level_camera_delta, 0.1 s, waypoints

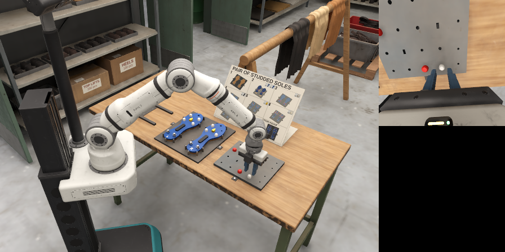R 264 978 1002, 1 100 0, 77 0 -64, 27. Base. Camera 1022, 0 59 80, 100 0 0

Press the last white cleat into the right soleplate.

R500518502501500500500 B500500500
